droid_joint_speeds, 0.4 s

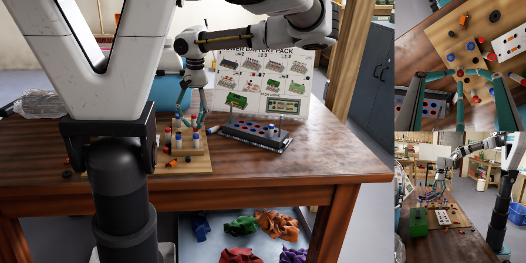R joints 65 36 -91 102 66 -79 32, 540 -121 94, 0 0 -100, 81 59 0, 30, tips 0 -21 199, 18 11 199, -19 11 200. Torso joints 479. Base. Camera -447 -154 596, 88 2 -47, 3 -100 0

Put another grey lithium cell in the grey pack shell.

[-0.06, -0.03, -0.02, -0.07, -0.05, 0.06, -0.02, 0.83, 0.000, 0.000, 0.000, 0.000, 0.000, 0.000, 0.000, 0.000, 0.000, 0.000, 0.000, 0.000, 0.000]
